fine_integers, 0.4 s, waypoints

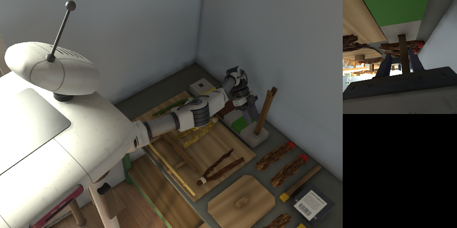R 891 -243 122, -12 -69 -72, 99 -11 -6, 42. Base. Camera -89 -587 1289, 49 42 -77, 67 -74 2
89085,-24329,12156,18833,17239,-8234,4222,0,0,0

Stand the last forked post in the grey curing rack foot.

83103,-20628,12078,13751,23151,-10253,3322,-20,-7,-1
